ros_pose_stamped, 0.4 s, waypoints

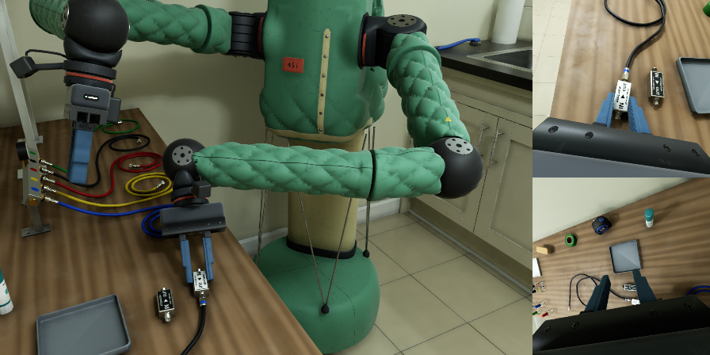R 987 -121 246, 40 -5 -91, -66 -71 -25, 40. L 888 4 19, 57 36 -74, 53 -85 0, 24. Camera 1457 336 534, -84 -30 -45, -33 94 -1
right_pose: {position: {x: 0.9871, y: -0.1210, z: 0.2462}, orientation: {x: -0.903, y: 0.376, z: -0.199, w: 0.057}}
right_gripper: {position: 0.0397}
left_pose: {position: {x: 0.8882, y: 0.0038, z: 0.0190}, orientation: {x: -0.898, y: -0.255, z: -0.345, w: 0.100}}
left_gripper: {position: 0.0240}

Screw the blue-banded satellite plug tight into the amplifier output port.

right_pose: {position: {x: 0.9871, y: -0.1214, z: 0.2453}, orientation: {x: -0.903, y: 0.376, z: -0.199, w: 0.057}}
left_pose: {position: {x: 0.8881, y: 0.0039, z: 0.0192}, orientation: {x: -0.897, y: -0.258, z: -0.345, w: 0.102}}
left_gripper: {position: 0.0500}
